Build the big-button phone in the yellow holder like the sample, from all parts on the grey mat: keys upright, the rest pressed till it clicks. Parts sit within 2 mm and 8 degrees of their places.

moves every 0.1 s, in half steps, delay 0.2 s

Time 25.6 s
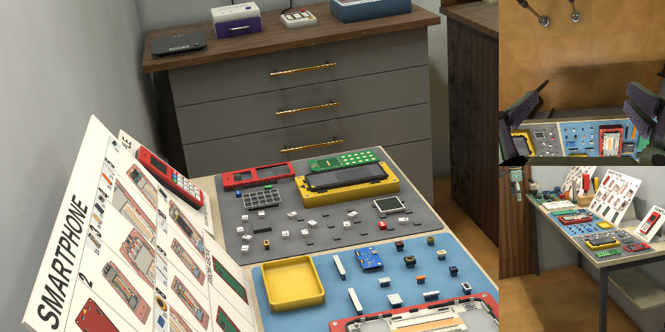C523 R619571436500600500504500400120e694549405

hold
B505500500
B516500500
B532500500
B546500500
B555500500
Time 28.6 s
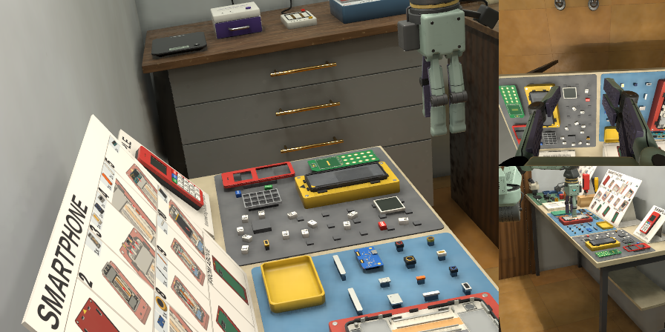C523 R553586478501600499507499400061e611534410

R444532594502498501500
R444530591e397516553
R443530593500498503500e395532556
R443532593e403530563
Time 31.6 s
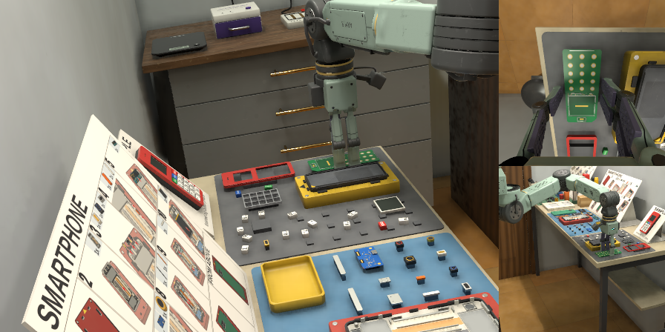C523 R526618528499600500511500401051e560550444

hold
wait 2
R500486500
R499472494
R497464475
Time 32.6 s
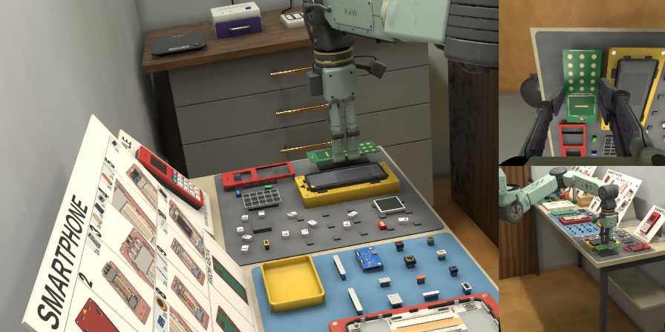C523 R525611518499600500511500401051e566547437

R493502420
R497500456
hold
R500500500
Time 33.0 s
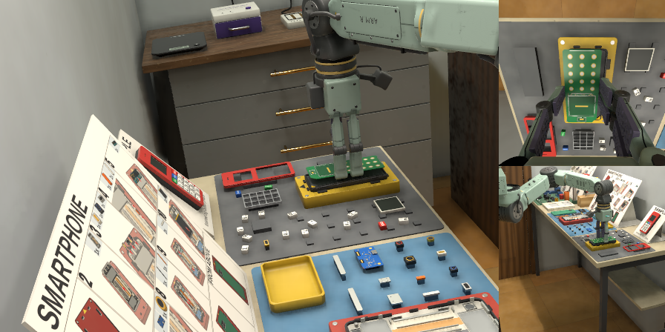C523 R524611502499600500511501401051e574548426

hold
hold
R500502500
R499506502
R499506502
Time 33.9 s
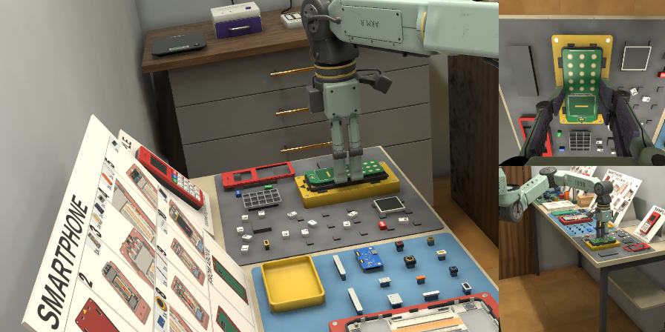C523 R524612502499600500511500401051e574549427

hold
hold
R500500500500500500504
hold
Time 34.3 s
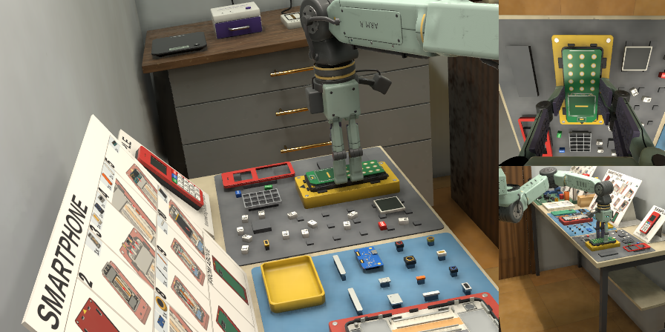C523 R524612502500600501511500401051e574549427

hold
R500496500
R499492504
R496494533
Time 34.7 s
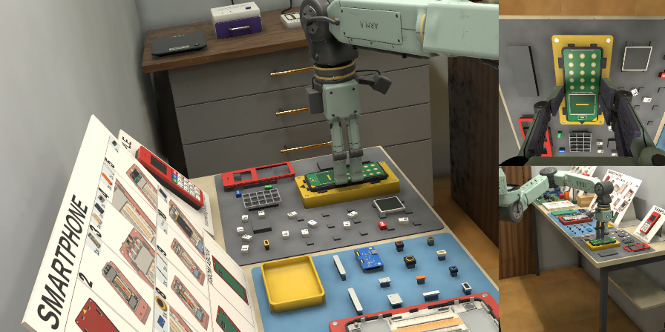C523 R524612502500600501511501401055e574549427

R493498559
R497504549
R498508519
R500512500
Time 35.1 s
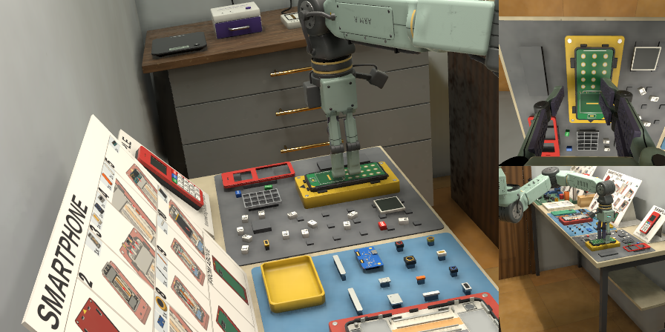C523 R523611511500600500511500401055e569548432

R500512500
R500510500
hold
hold
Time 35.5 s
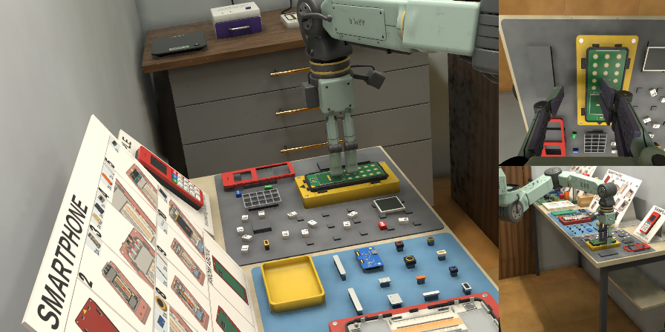C523 R523612511500600500511500401055e568549433

R500494500500500500460
R498480499501496498460
R488476483503484500460
R476482463502466501462
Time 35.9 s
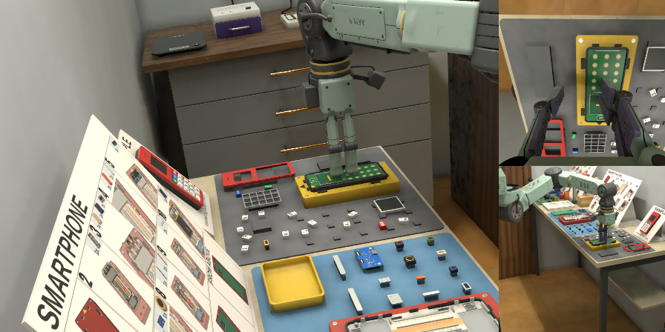C523 R523612511500600499511499401053e569547433

R460490439500442500500
R446496417500424500500
R439500407500416500500
R438500406500414500500
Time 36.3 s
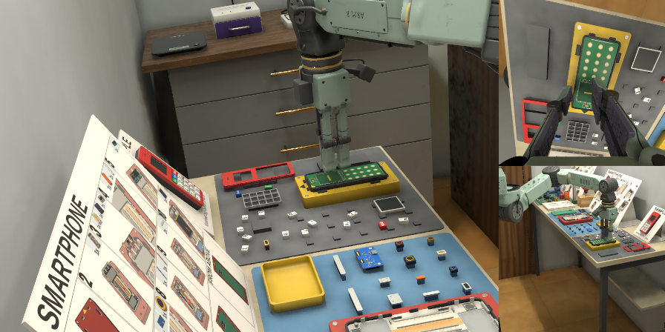C523 R515608499500600500549500413017e573546429

R438500408500414500500
R438500408499414502500
R438500406499412502500
R440502412499418502500
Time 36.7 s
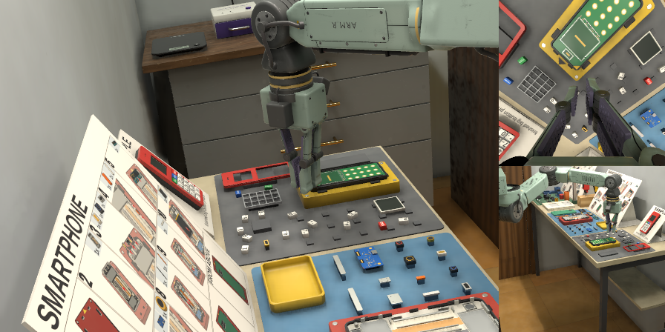C523 R501608479501600501591500459012e575545427

R451512427499432502500
R465522448499450502500
R480530471499472502500
R493530492
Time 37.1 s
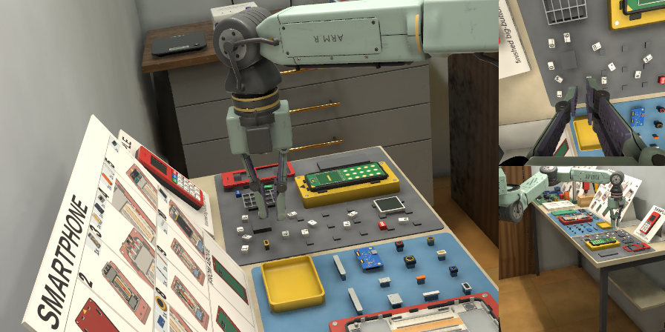C523 R491610464501600501600499505012e574547428

R500518500
hold
R500500500500500500500
hold
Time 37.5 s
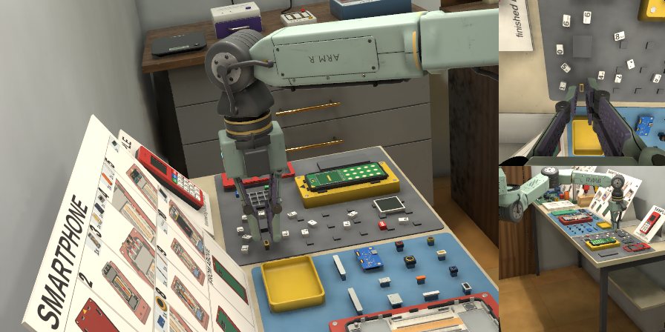C523 R490614462500600500599500513012e573548427

R499502502
R499506502500502500500
R499514502500504500500
R499516502
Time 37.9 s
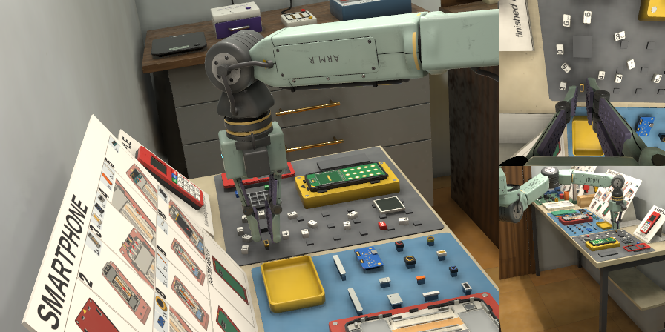C523 R490615462500600500599500512012e573549427

R500514500
R500508500
hold
hold
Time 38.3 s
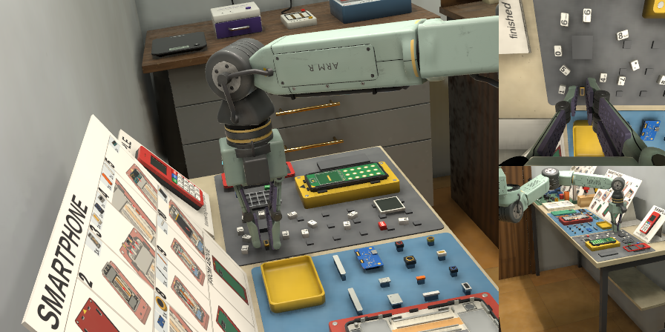C523 R489618462500600500599500511012e573550427

hold
R500500500500500500495
hold
hold
hold
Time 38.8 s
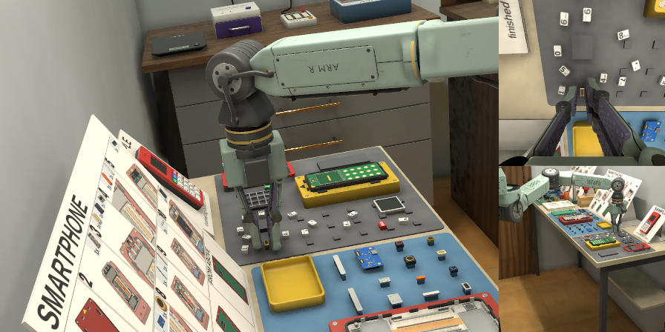C523 R489618462500600500599500511007e573550427

hold
hold
R500486500
R502474501
R509466515
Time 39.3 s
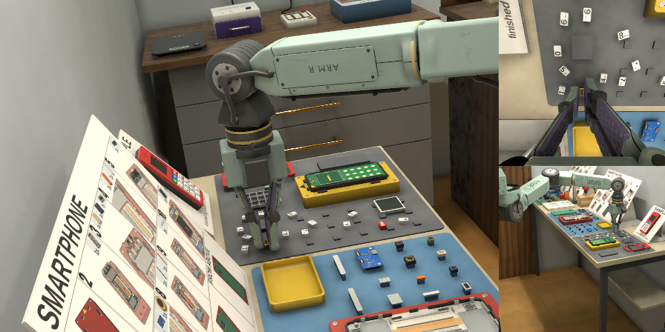C523 R489617462500600500599500511007e573550427

R518468532
R530478558e505470507
R541492580e501476508
R549500592e498482509
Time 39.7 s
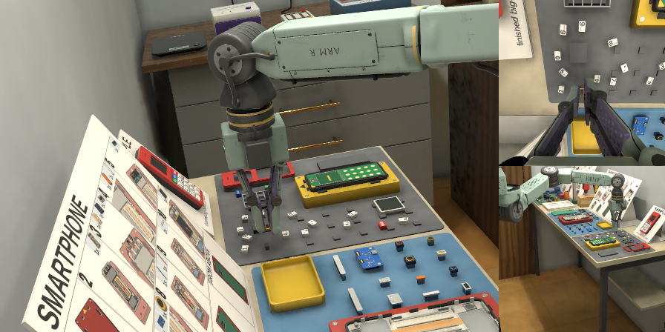C523 R493611469500600500599500511007e574545428

R550502594
R551500596
R546500592
R539500576
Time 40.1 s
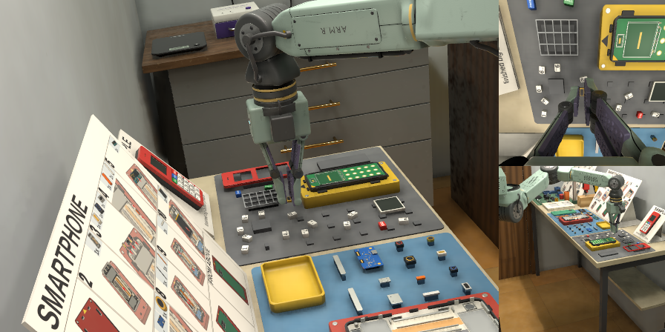C523 R504611488500600500599500511007e573541431

R530500555e488506511
R517500529e492512504
hold
hold
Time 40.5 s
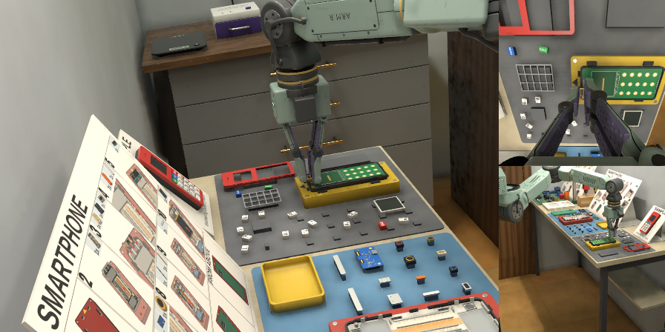C523 R510611500500600500599500511007e570541433

hold
R498502499
R500504500
R500506500
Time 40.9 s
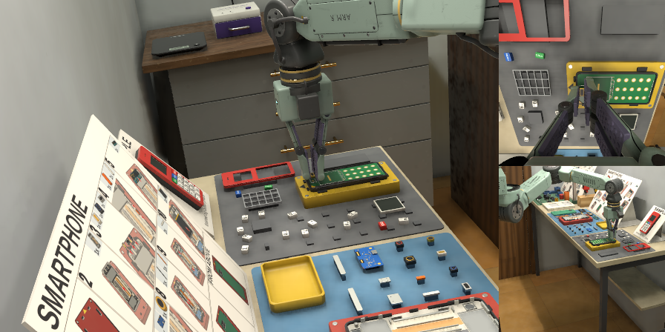C523 R510611500500600500599500511007e570541433

R500506500
hold
hold
hold
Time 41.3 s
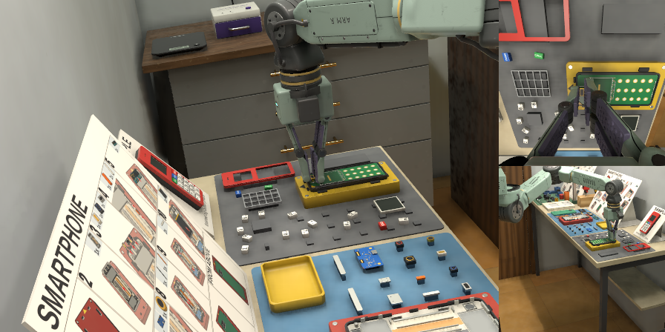C523 R510612500500600500599500511007e570542433

R500500500500500500503
hold
R500496500
R500490500
R493488499
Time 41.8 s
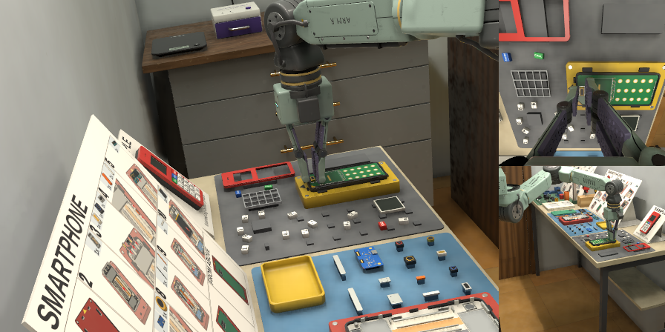C523 R510612501500600500599500511010e570542433

R483494496
R481502498
R490506500
R497508500
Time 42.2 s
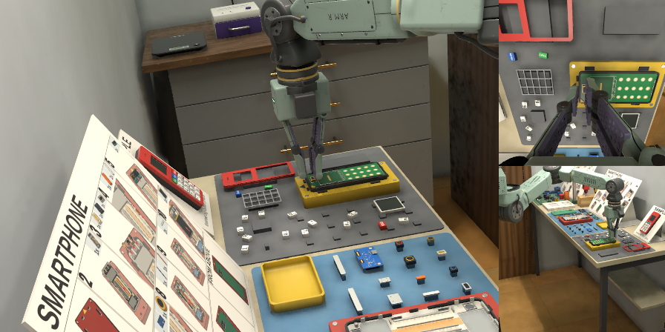C523 R508610500500600500599500511010e569542434

R500510500
R500510500
hold
R500506500
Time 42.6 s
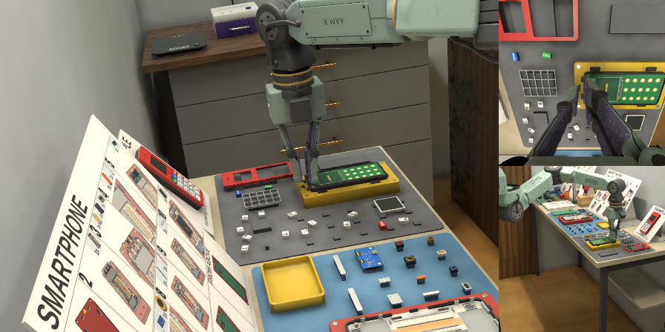C523 R507612500500600500599500511010e569543434

hold
hold
R500494500500500500539
R501484498500496500500
R515480491500476500500
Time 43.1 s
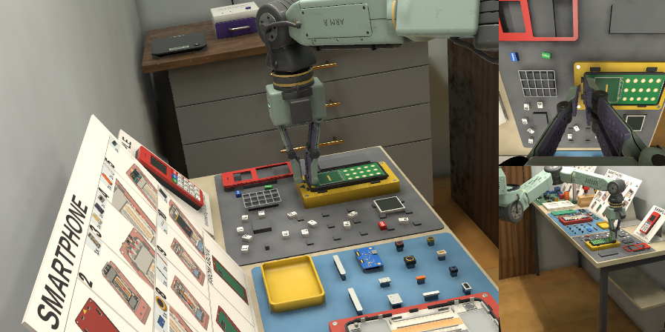C523 R507611500500600500599500511011e569542434

R532482480500454500500e526494475
R551490469500426500500e540500458
R564498462500406500500e549506449
R570500459500396500500e560502445
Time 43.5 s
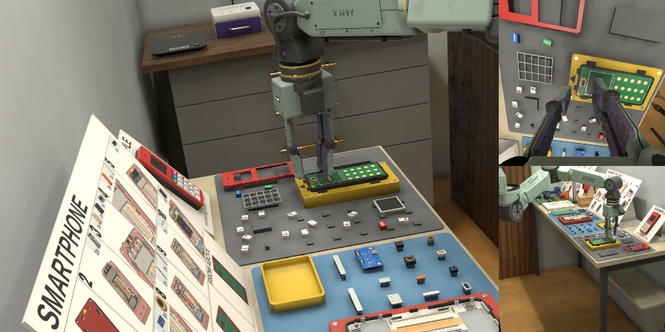C523 R513608496500600500591500541042e574541429

R572500456500394500500e563498451
R571500457500394497500e562506452
R568502460500396497500e562500458
R557516464501412498500
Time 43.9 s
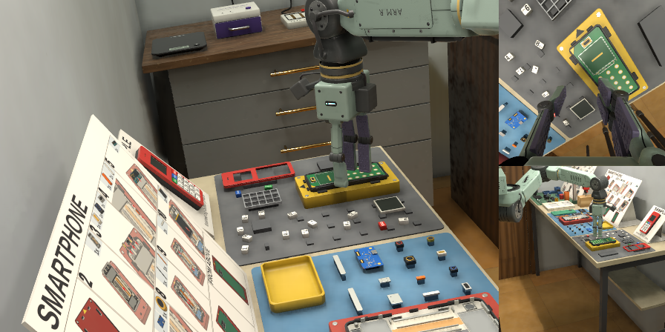C523 R528608487499600500538500593049e587541418

R544528474501434498500
R524532486500464497500
R508530493
R500518500
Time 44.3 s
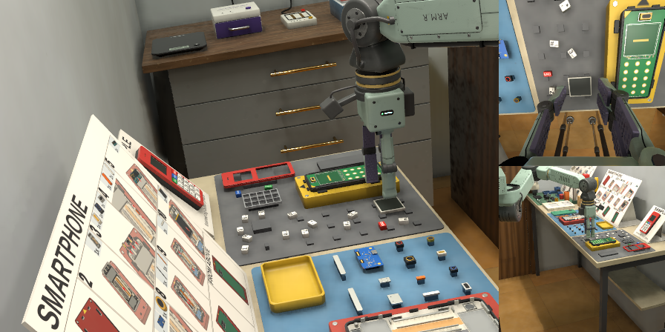C523 R538613481500600500488500599049e596541413

hold
R500500500
hold
hold
hold
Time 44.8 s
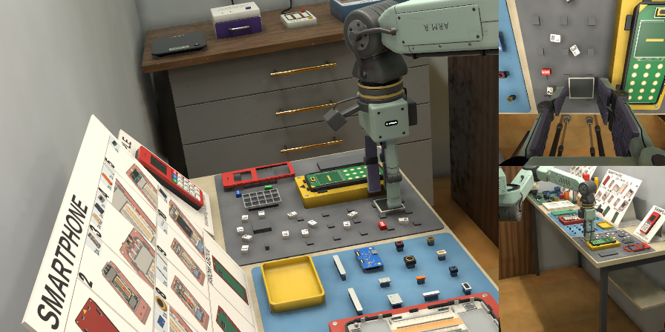C523 R538615482501600500489500599049e596541413

R500506500
R500514500
R500516500
R500514500
hold
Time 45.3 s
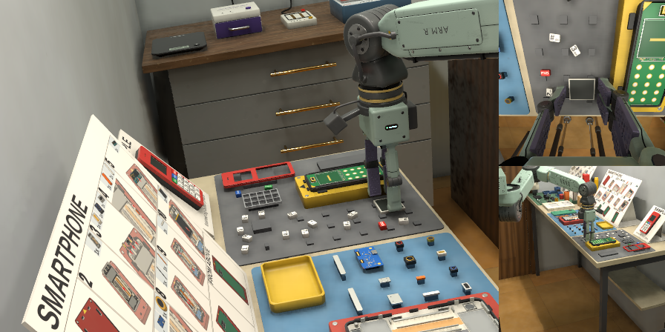C523 R538617481501600500489500599049e595542413

hold
hold
R500500500499500502490
hold
R500500500500500500500
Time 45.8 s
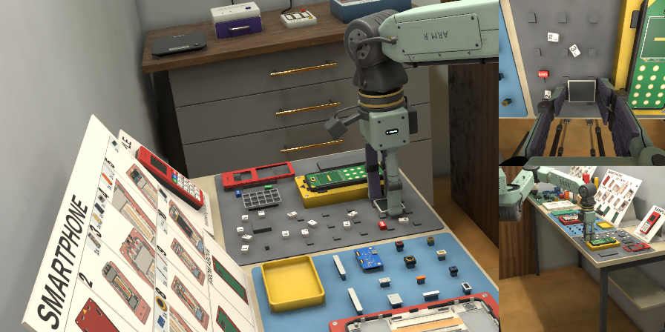C523 R538618481500600500489500599047e595543413

hold
hold
hold
R500486500
